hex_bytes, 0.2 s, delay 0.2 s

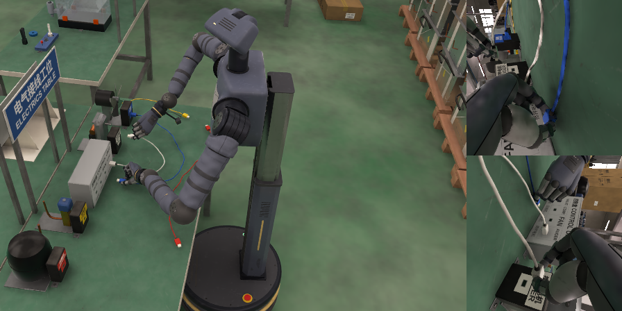R -347 1385 1689, -76 64 8, -10 0 -100, 6, tips 16 33 124, 16 62 125, 7 45 63, -10 43 56, -22 42 51. L -362 1465 1478, -76 64 8, -10 1 -100, 5, tips 14 -33 124, 15 -62 125, 7 -45 64, -10 -42 57, -22 -41 52. Base. Camera 1481, 5 66 75, 100 -7 0

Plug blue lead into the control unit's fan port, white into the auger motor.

7FB8017FE800800800FFF8008008008008008008008008008008008008008008006C27FC70D800800800FFF8008008008008008008008008008017F4803800800800800800800
